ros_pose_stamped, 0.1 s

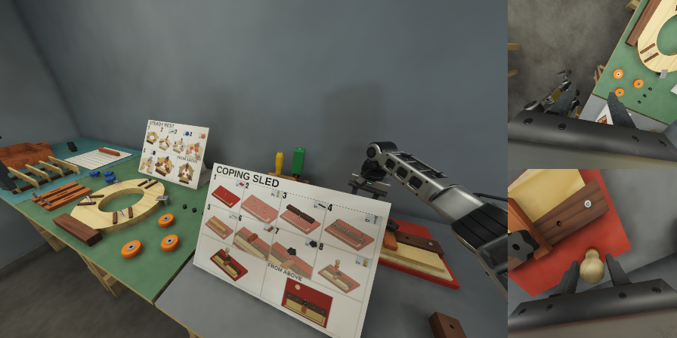R 469 -541 71, 0 0 -100, 85 53 0, 48. L 449 320 324, 0 0 -100, 87 -50 0, 58. Base. Head -17 29. Camera 127 -27 483, 84 -26 -48, -30 -96 0
right_pose: {position: {x: 0.4694, y: -0.5413, z: 0.0706}, orientation: {x: 0.483, y: 0.876, z: -0.002, w: 0.001}}
right_gripper: {position: 0.0483}
left_pose: {position: {x: 0.4490, y: 0.3201, z: 0.3241}, orientation: {x: -0.865, y: -0.502, z: 0.000, w: 0.002}}
left_gripper: {position: 0.0579}
base: {forward: 0.0000, left: 0.0000, turn_left: 0.000}
head: {pan: -0.300, tilt: 0.504}

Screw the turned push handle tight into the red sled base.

right_pose: {position: {x: 0.4694, y: -0.5412, z: 0.0706}, orientation: {x: 0.666, y: 0.746, z: -0.002, w: 0.000}}
right_gripper: {position: 0.0108}
head: {pan: -0.298, tilt: 0.504}
